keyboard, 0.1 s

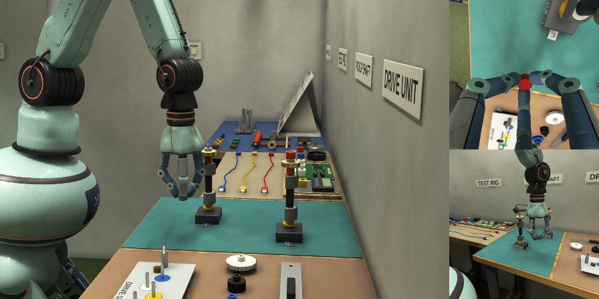R -93 330 1133, 0 100 -1, 93 -1 -38, 14, tips 0 -14 146, 14 8 146, -14 8 146. Base. Camera 1230, 0 20 98, 100 0 0

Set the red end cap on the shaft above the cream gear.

> d6 r21 w11 x14
